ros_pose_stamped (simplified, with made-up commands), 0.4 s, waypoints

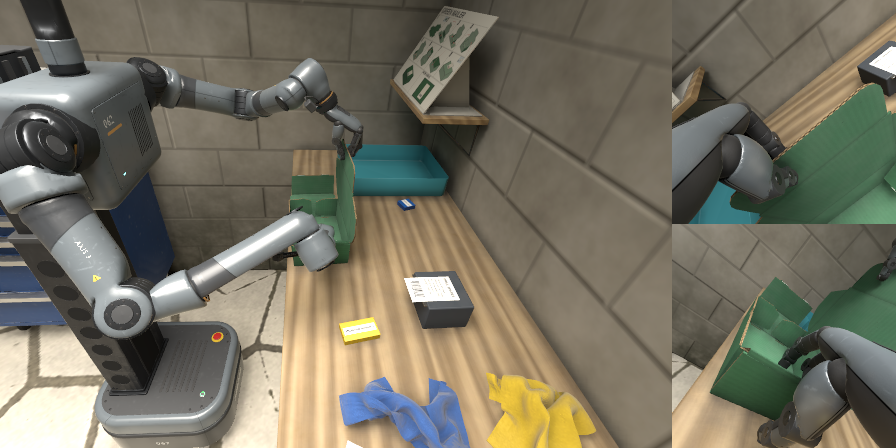R 549 -58 60, 5 34 -94, 10 93 34, 43, tips 17 6 124, 27 87 125, 6 44 74, -13 40 67. L 629 110 269, 0 -1 -100, -100 0 0, 0, tips 18 -38 123, 24 -51 125, 6 -52 124, -13 -49 120. Base. Camera 532 -743 662, 7 80 -59, 100 -6 5
right_pose: {position: {x: 0.5494, y: -0.0579, z: 0.0605}, orientation: {x: 0.056, y: 0.983, z: 0.175, w: 0.016}}
right_gripper: {position: 0.0435}
right_thumb: {thumb_x: 0.0168, thumb_y: 0.0056, thumb_z: 0.1237}
right_index: {index_x: 0.0273, index_y: 0.0873, index_z: 0.1246}
right_middle: {middle_x: 0.0056, middle_y: 0.0438, middle_z: 0.0743}
right_ring: {ring_x: -0.0131, ring_y: 0.0400, ring_z: 0.0668}
left_pose: {position: {x: 0.6285, y: 0.1097, z: 0.2692}, orientation: {x: 0.706, y: -0.708, z: 0.004, w: 0.003}}
left_gripper: {position: 0.0000}
left_thumb: {thumb_x: 0.0177, thumb_y: -0.0380, thumb_z: 0.1230}
left_index: {index_x: 0.0238, index_y: -0.0512, index_z: 0.1252}
left_middle: {middle_x: 0.0056, middle_y: -0.0516, middle_z: 0.1243}
left_ring: {ring_x: -0.0128, ring_y: -0.0493, ring_z: 0.1198}
base: {forward: 0.0000, left: 0.0000, turn_left: 0.000}

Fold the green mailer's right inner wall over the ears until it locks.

right_pose: {position: {x: 0.5498, y: -0.0537, z: 0.0499}, orientation: {x: 0.057, y: 0.983, z: 0.172, w: 0.010}}
right_gripper: {position: 0.0427}
right_thumb: {thumb_x: 0.0170, thumb_y: 0.0062, thumb_z: 0.1237}
right_index: {index_x: 0.0273, index_y: 0.0863, index_z: 0.1253}
right_middle: {middle_x: 0.0056, middle_y: 0.0438, middle_z: 0.0749}
right_ring: {ring_x: -0.0131, ring_y: 0.0401, ring_z: 0.0672}
left_pose: {position: {x: 0.6294, y: 0.1108, z: 0.2650}, orientation: {x: 0.706, y: -0.708, z: 0.001, w: 0.005}}
left_thumb: {thumb_x: 0.0228, thumb_y: -0.0711, thumb_z: 0.1059}
left_index: {index_x: 0.0218, index_y: -0.0273, index_z: 0.1132}
left_middle: {middle_x: 0.0056, middle_y: -0.0498, middle_z: 0.1228}
left_ring: {ring_x: -0.0128, ring_y: -0.0442, ring_z: 0.1170}
